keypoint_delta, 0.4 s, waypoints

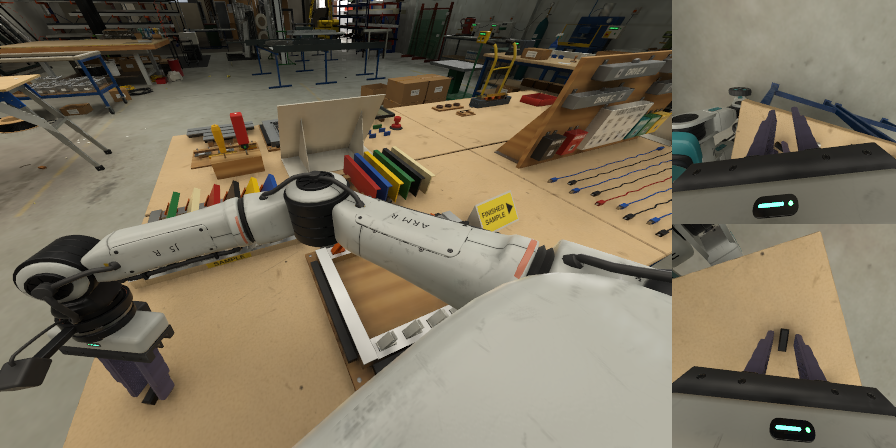R -316 465 90, -2 97 -26, -100 0 8, 38. L -470 320 -16, 0 100 0, -74 0 68, 29. Base. Head -34 43. Camera 487, 0 68 73, 100 0 0

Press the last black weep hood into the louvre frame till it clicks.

R500500500462499503538499497 B500500500 E501500
